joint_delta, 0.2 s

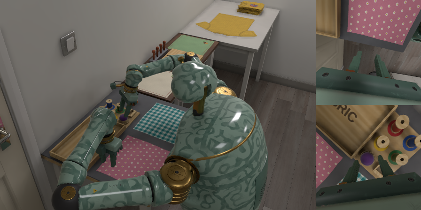R joints 117 47 -96 103 -109 83 -23, 591 -173 69, 18 26 -95, 82 -57 0, 50. L joints 116 48 -78 127 150 -127 36, 433 181 132, -1 1 -100, -100 1 1, 36. Torso joints 149. Base. Camera -88 808 1004, 36 -71 -60, -89 -45 1

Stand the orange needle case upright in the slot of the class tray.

R522527495493479537570500 L500499500499500500500500 B500500500
